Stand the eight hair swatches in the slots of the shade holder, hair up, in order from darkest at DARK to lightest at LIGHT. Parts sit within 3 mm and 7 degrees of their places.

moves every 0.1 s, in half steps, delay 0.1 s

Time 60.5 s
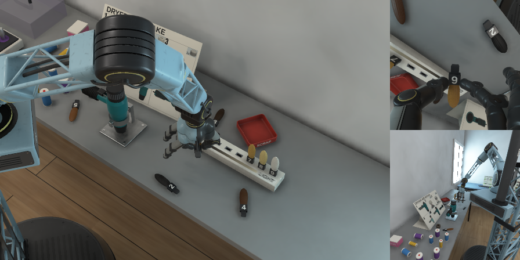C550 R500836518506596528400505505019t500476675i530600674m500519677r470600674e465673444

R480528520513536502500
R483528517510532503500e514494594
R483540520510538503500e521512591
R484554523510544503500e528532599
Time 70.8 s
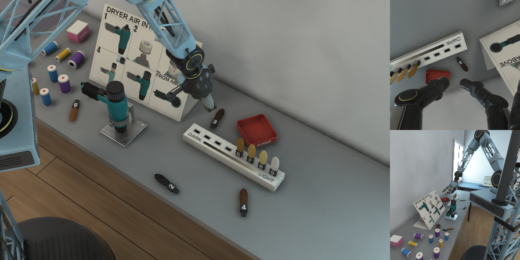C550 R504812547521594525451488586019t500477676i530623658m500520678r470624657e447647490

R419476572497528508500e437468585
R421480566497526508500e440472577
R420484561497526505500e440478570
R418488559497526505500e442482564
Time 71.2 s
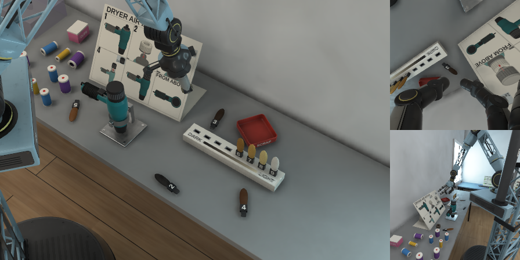C550 R488807561521596520469487594020t500477676i530623658m500520678r470625657e435640507

R413490560497528505500e440484563
R409492558497528505500e441486559
R406496553495528504500e446490555
R400498554495530504500e449494550
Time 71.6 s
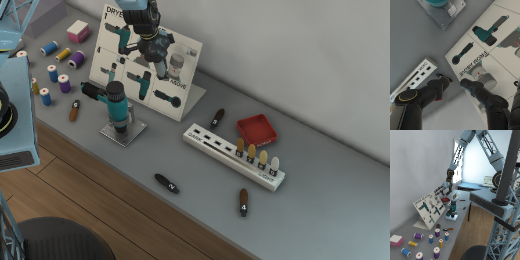C550 R470805573521597514487488598020t500477676i530623658m500520678r470625657e423636520

R394500555496532502500e460498543
R393506549496532502500e466504540
R396510542494532501500e461506548
R396512536494530501500
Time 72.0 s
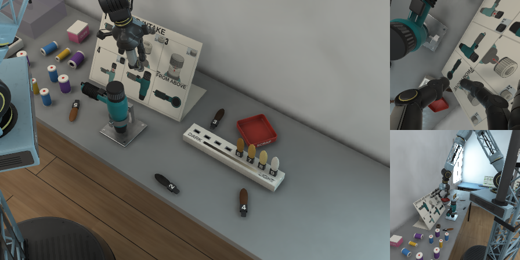C550 R450806583521597507509491599020t500477676i530623658m500520678r470625657e413636529

R394516535494530501500
R393520529493532500500
R391524525493534500500
R387530520494534498500
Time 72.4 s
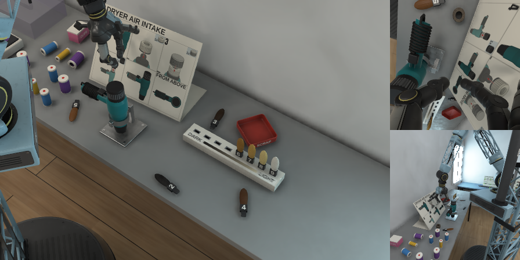C550 R429809590522598498531495595020t500477676i530623658m500520678r470625657e403638541

R385534516495534497500
R384542508495534497500
R384552503498536496500
R391564494499538494500
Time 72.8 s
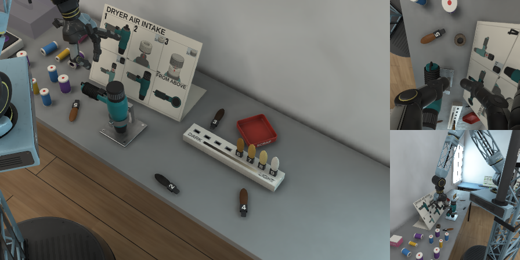C550 R403817593522597487556498583020t500477676i530623658m500520678r470625657e385645558

R397574485502538494500
R415588474506536495500
R436600466509534494500
R468606465509530494500e420582571
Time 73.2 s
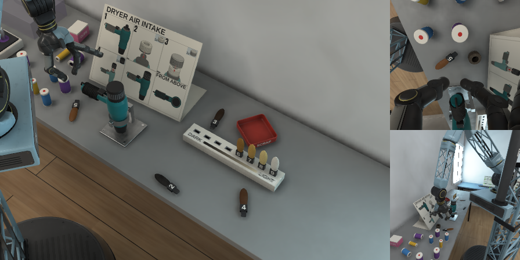C550 R385831590522596483574494567020t500477676i530623658m500520678r470625657e372653570

R496602468508526496500e438586566
R513580475506518499500e459570550
R516550484503510500500e473548530
R510524493e485524514
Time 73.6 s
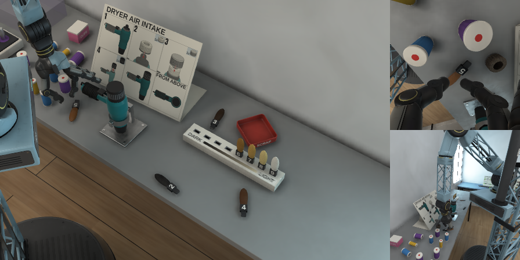C550 R382852583522596483585490551020t500477676i530623658m500520678r470625657e358671584

Re492508504
hold
hold
hold
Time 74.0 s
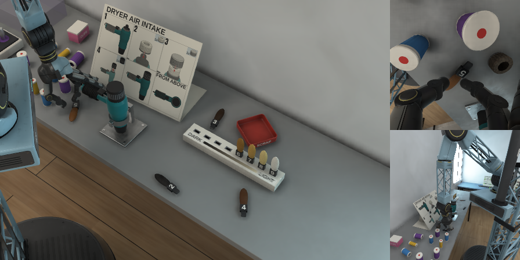C550 R383854583522596483586489551020t500477676i530623658m500520678r470625657e357673585

hold
R500504500
R500508500
R502512501
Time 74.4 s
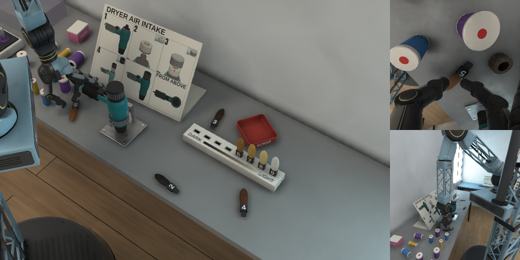C550 R383854583522596483586489551020t500477676i530623658m500520678r470625657e357673585

R502512501
R500512500
R498510499
R500508500
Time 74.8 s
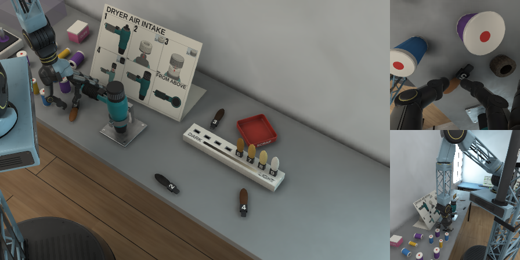C550 R383857583522596483586489551020t500477676i530623658m500520678r470625657e356675586

R501508498
R501508498
R500508500
R500500500
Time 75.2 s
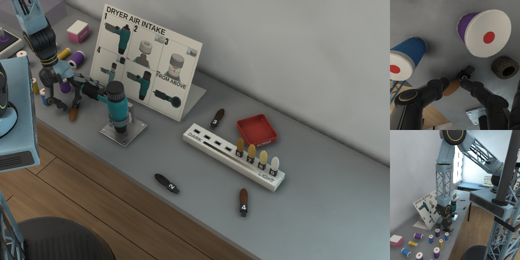C550 R383858583522596483586489551020t500477676i530623658m500520678r470625657e355677587

hold
hold
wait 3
R498500499
R492500497
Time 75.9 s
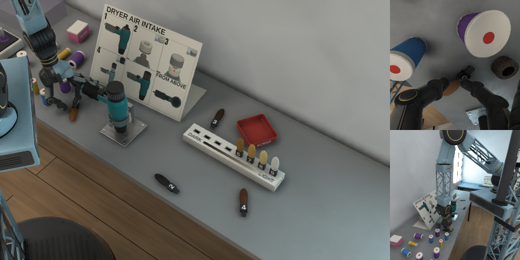C550 R383858583522596483586489551020t500477676i530623658m500521678r470625657e355677587

R483502493
R474502491
R469504488
R465504487
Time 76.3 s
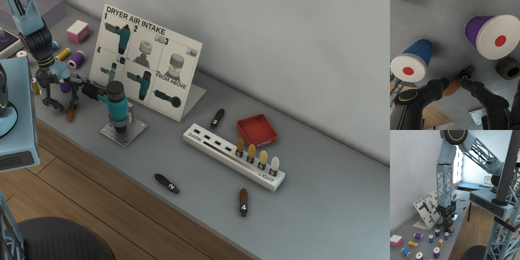C550 R379858582522596483586489551021t500477676i530623658m500522678r470625657e350677587

R463504486500500500500
R460504486
R460504486m500498500
R463504486m500497499
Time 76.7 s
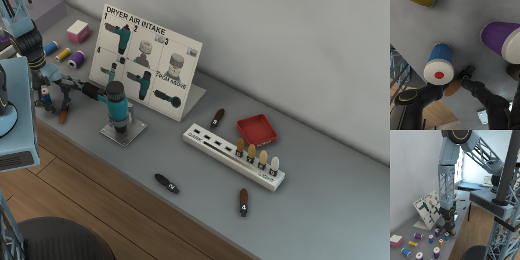C550 R372858579523596484586488550022t500477676i530623658m500522678r470625657e342677585

R466504486
R469504488m500497499
R474502489m500497500
R485502494
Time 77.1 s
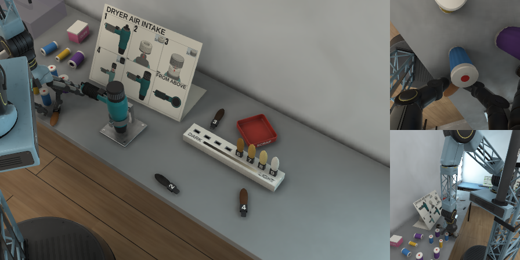C550 R366858577523596484586488550020t500477676i530623658m500521677r470625657e338677585

hold
hold
hold
R498496499m500500501
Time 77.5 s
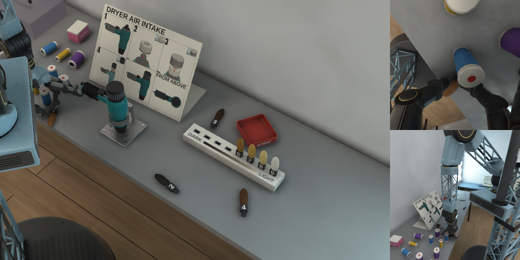C550 R365858576523596484586488550018t500477676i530623658m500519677r470625657e336677584

R498492499500498503500t500499500m500502501
R498486499t500495500m500506501
R500480500t500493500m500509500
R500478500502506501500
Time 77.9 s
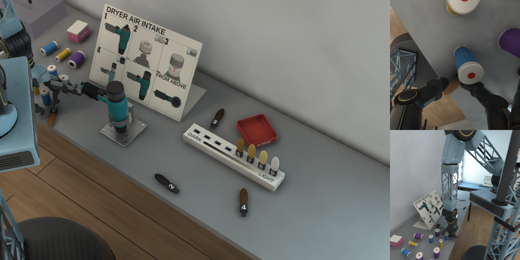C550 R365856576522596484585489551023t500475676i530623658m500522678r470625657e337675583

R504482498505514503500
R507484497515522513500
R509484494521530522500
R513486495523540526500
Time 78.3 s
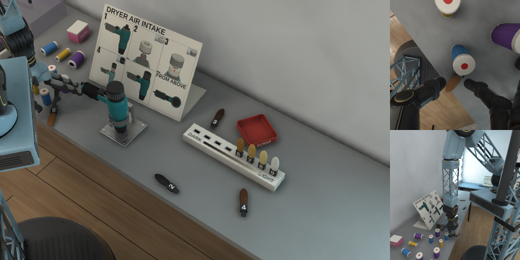C550 R365852576512599490592492538034t500470676i530623658m500528678r470625657e346669581

R517492497521550522500
R519500501515558513500
R518504506508556503500
R515512506504538501500
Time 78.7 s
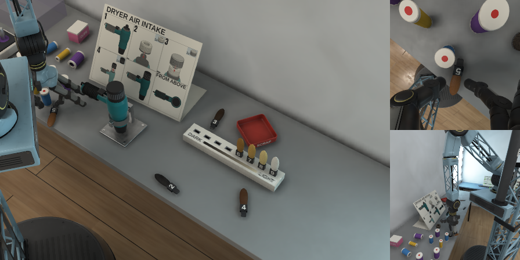C550 R368852576501600499600499501035t500470676i530623658m500528678r470625657e361667581

R511518505
R508514503502504501500
hold
R500500500
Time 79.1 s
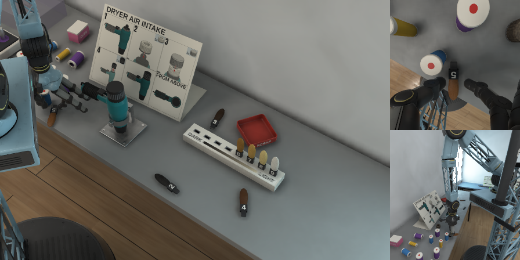C550 R370854577501600500600499494035t500470676i530623658m500528678r470625657e364670583

hold
hold
R498510499501496498500m500499500
R497518498501492498500t500501500
R496524499
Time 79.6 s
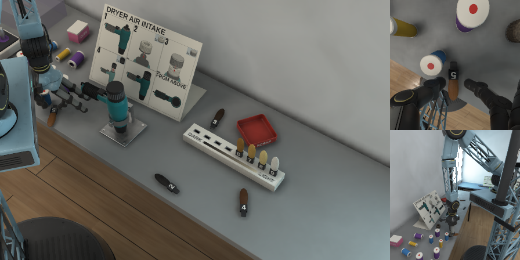C550 R370855577501600500600499494035t500470676i530623658m500528678r470625657e363670583

R498524499m500498500e484526516
R501520498t500503499i500500499m500495499r500498502
R498514499t500502500i500501499m500498500r500501500
R500510500t500503499i500501499m500497499r500499501
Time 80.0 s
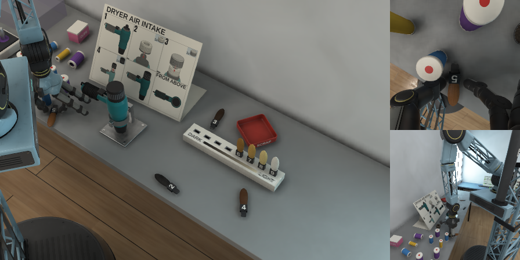C550 R369860577501600500600499497031t500471676i530623659m500526678r470624657e360675586

R500506500t500501500m500501500r500500499
Ri500504496
Ri500504496r500503497
Rt500502501i500503497m500497501r500504496
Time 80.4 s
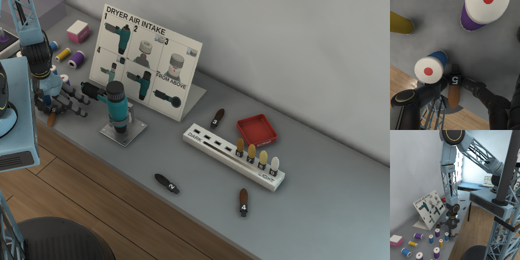C550 R369861577501600500600499497028t500473675i530621660m500525678r470621661e360677587

Rt500504501
Rm500496500
R503504500t500505500m500495500
Rt500502499m500497499
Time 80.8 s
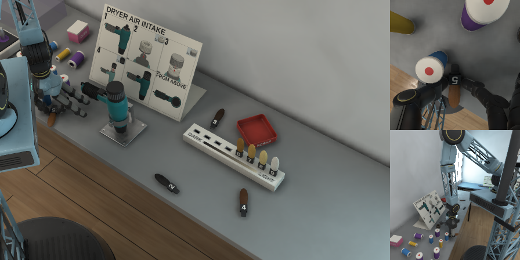C550 R369860577501600500600499497024t500475676i530621660m500522678r470620661e360676587

Rt500505498i500502498m500493498r500503498
Rt500505498i500497502m500492497r500498501
Ri500495504m500493498r500495504
Ri500495504r500492506
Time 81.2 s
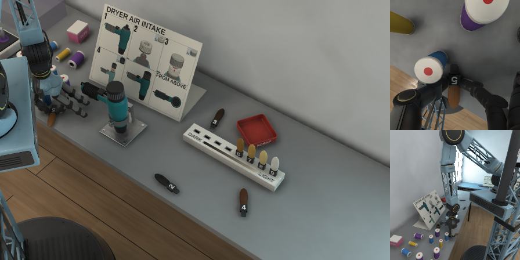C550 R369861577501600500600499497020t500476675i530617664m500519678r470619662e360677587

Ri500497502r500492506
Rr500492506
Rr500493505
hold
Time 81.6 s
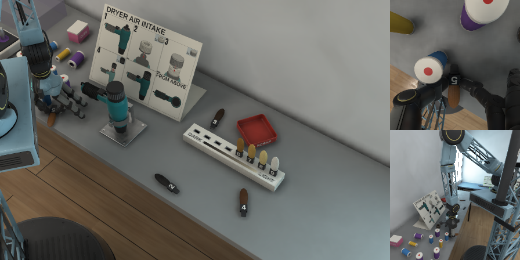C550 R369861577501600500600499497020t500476675i530609670m500519678r470611668e360677587

Ri500503498r500499501
R503502500
R503498500500498497500
R503492500500494497500r500502498
R502488497500490497500
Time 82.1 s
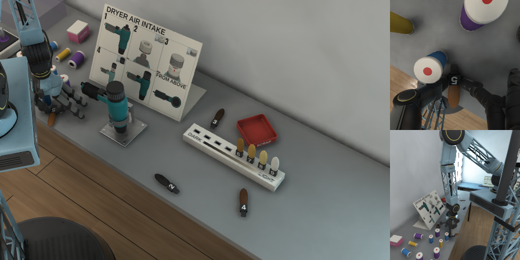C550 R370861577501600500600499497020t500476675i530609669m500519678r470609670e360677587

R506486492498478499500
R508490489497464498500
R508492489495454497500
R503492490493450495500
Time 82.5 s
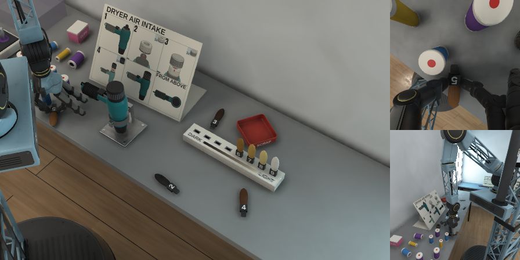C550 R371858576503600499599497517020t500476675i530610669m500519678r470605672e356674586

R500488493494450498500
R498480496494450498500
R495468497496452499500
R492456497498452499500e478458469
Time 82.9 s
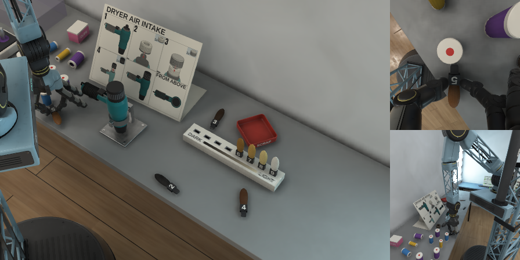C550 R371856574505600497589497546020t500476675i530610669m500519678r470605672e353672584

R498444499500458500500e486446461
R504436501502466501500e505434452
R516426509503476500500e531426443
R524422515504482498500e551420436
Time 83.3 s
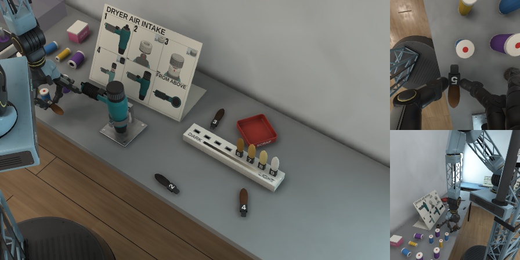C550 R370845574505600499571497571020t500476675i530610669m500519678r470605672e350662576

R530420524505490496500
R535420530505496496500
R538420532505496496500e595430423
R543418533503488495500e588436418
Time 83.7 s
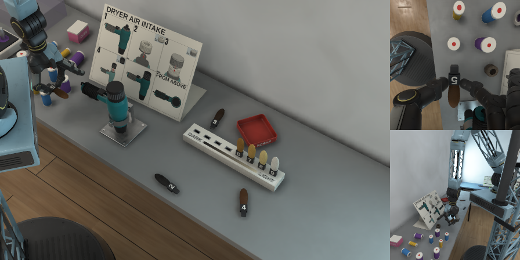C550 R376829579508600503564493576020t500476675i530610669m500519678r470605672e362646562

R547418531502480494500
R563424528501468488500
R587432526500454486500
R605452518499448487500
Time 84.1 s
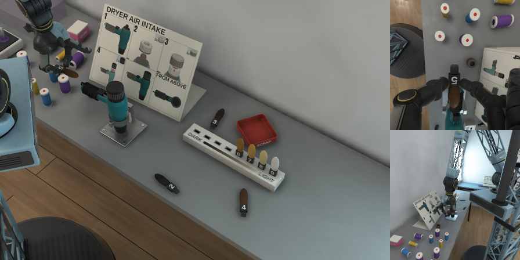C550 R386813585512599507552488584020t500476675i530610669m500519678r470605672e377634546

R615470511498448489500
R611486503499452492500
R599492499499458494500
R590496495499462494500
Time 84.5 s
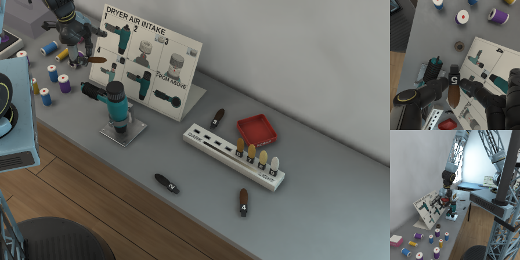C550 R408805588517598512518486597020t500476675i530610669m500519678r470605672e391631536

R585498492501466496500
R579500490500470497500
R575498488501472498500
R575502485501472498500
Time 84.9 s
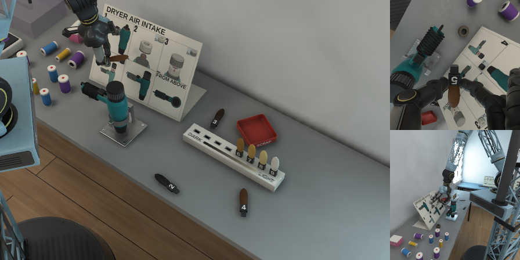C550 R425805587516598515493486599020t500476675i530610669m500519678r470605672e404632530

R573504481503470500500e556510466
R573508481503470500500e557512465
R571508477504472498500e561514460
R566514473504472498500e563518457
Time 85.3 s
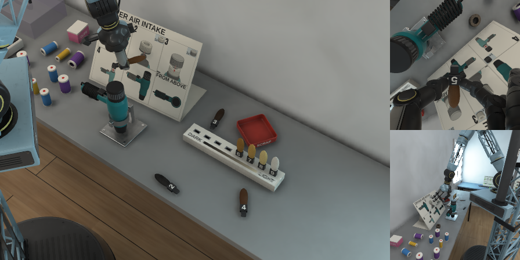C550 R440806584513597519472485595020t500476675i530610669m500519678r470605672e417634523

R563516471506472499500e564520455
R561518470506474499500e566524449
R560522464506474499500e567526445
R559526459507474497500e567532440
